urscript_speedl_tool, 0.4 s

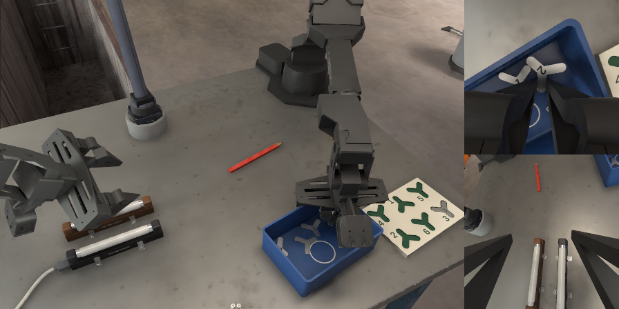R -175 430 394, 45 70 56, 53 29 -80, 66. L 190 563 418, 5 99 13, 100 -5 0, 9. Camera 598, 0 69 73, 100 0 0

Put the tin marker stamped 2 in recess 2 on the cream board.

speedl(in_tool([0.000, 0.000, 0.000, 0.00, 0.00, 0.00]), a=5) # right
rq_move(0) # right
speedl(in_tool([-0.018, 0.089, -0.157, -0.03, -0.09, 0.27]), a=5) # left
rq_move(237) # left
